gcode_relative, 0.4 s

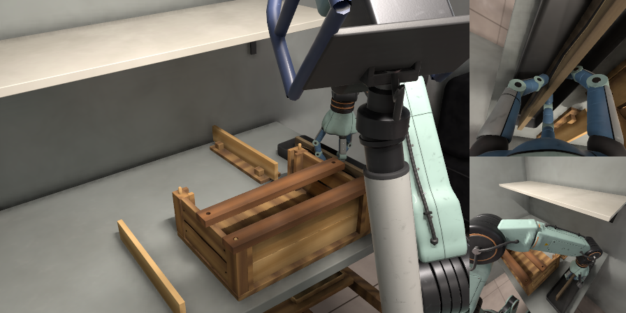R 399 -310 40, 3 5 -100, 21 98 6, 31, tips 0 -7 146, 28 16 146, -27 17 147. Base. Camera -233 678 687, 63 -61 -48, -71 -70 -4

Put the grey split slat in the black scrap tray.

G91 G1 X0.0 Y0.0 Z0.0 A0.0 B0.0 C0.0 S56.0
M100 (thumb) 0.0 -12.4 0.1
M100 (index) 15.4 10.8 2.1
M100 (middle) -15.7 11.3 1.7
